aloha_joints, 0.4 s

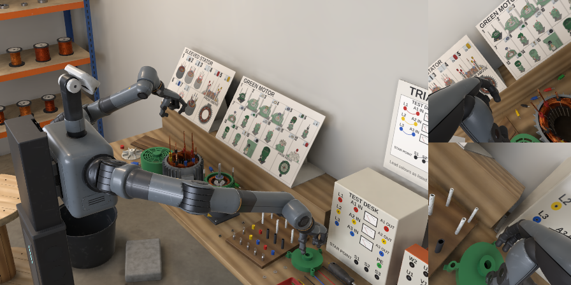R joints 68 77 -89 66 114 -32 -13, 662 -525 72, 0 -1 -100, 99 13 -1, 49, tips 17 14 124, 27 79 125, 6 80 125, -13 40 67. L joints 34 62 -12 128 53 -100 52, 545 259 290, 0 0 -100, -99 -11 0, 28, tips 17 -16 108, 27 -78 109, 6 -44 75, -13 -40 66. Torso joints 610. Base. Camera -403 -1595 1292, 46 74 -48, 85 -53 0
[0.599, 1.075, -0.213, 2.231, 0.925, -1.751, 0.911, 0.30, 0.017, -0.016, 0.108, 0.027, -0.078, 0.109, 0.006, -0.044, 0.075, -0.013, -0.040, 0.066, 1.184, 1.352, -1.550, 1.159, 1.987, -0.557, -0.234, 0.51, 0.017, 0.014, 0.124, 0.027, 0.079, 0.125, 0.006, 0.080, 0.125, -0.013, 0.040, 0.067, 0.610, 0.000, 0.000, 0.000]

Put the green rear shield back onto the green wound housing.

[0.599, 1.075, -0.213, 2.229, 0.925, -1.752, 0.907, 0.30, 0.017, -0.016, 0.108, 0.027, -0.078, 0.109, 0.006, -0.044, 0.074, -0.013, -0.041, 0.066, 1.186, 1.354, -1.552, 1.162, 1.985, -0.556, -0.230, 0.52, 0.017, 0.013, 0.124, 0.026, 0.080, 0.125, 0.006, 0.080, 0.124, -0.013, 0.041, 0.067, 0.610, 0.000, 0.000, 0.000]
